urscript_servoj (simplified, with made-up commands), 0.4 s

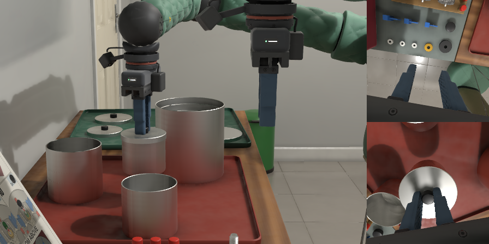R joints 104 2 -95 88 -76 86 -85, 684 277 173, 0 0 -100, -17 -98 0, 19. L joints 43 113 -29 120 113 -95 18, 450 635 288, 0 0 -100, 1 -100 0, 38. Torso joints 487. Base. Camera 486 1470 479, 9 -97 -24, -100 -9 0
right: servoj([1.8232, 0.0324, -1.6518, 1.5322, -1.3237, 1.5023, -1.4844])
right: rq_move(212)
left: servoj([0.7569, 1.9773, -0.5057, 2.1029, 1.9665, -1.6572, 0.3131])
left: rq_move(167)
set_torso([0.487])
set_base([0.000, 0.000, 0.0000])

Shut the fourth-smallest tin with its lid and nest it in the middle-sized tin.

right: servoj([1.8734, -0.0813, -1.6088, 1.4109, -1.2707, 1.5511, -1.4815])
right: rq_move(255)
left: servoj([0.7550, 1.9748, -0.5083, 2.1020, 1.9639, -1.6553, 0.3126])
set_torso([0.488])
set_base([0.000, 0.000, -0.0001])
